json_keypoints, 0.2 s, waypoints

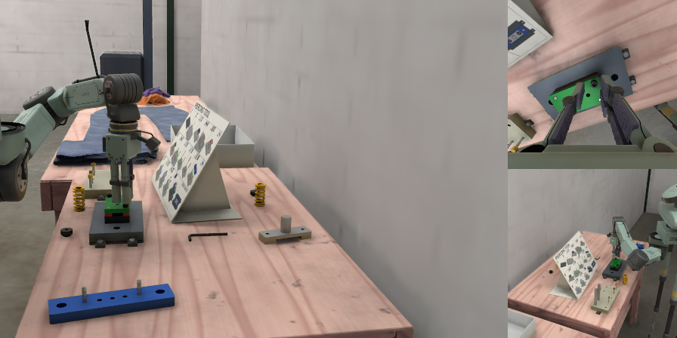R 495 -52 96, 0 0 -100, -73 -68 0, 27. Base. Camera -3 -1259 497, 56 79 -25, 82 -58 4
{"arm": {"points": [495.1, -51.5, 216.2, 512.0, -35.8, 96.2, 477.8, -67.5, 96.3]}, "base": [0.0, 0.0, 0.000]}

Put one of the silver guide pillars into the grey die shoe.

{"arm": {"points": [500.9, -34.4, 230.2, 517.0, -16.8, 110.2, 484.4, -52.2, 110.3]}}
